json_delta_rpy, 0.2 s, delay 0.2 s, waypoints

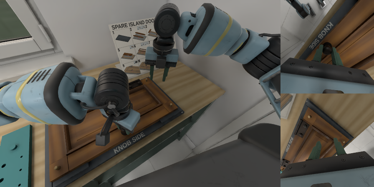R 520 -200 142, 0 0 -100, -45 -89 0, 42. L 375 -15 63, 1 0 -100, 74 68 0, 28. Base. Head -17 49. Camera 205 -23 438, 63 -20 -75, -30 -96 0

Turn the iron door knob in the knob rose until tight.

{"right": {"position": {"x": 0.0, "y": 0.0, "z": 0.2}}, "left": {"position": {"x": 0.3, "y": 0.6, "z": 0.6}, "rotation": {"roll": -0.3, "pitch": 0.1, "yaw": 17.8}, "grip": 0.00}, "base": {"forward": 0.0, "left": 0.1, "turn_left": 0.0}}
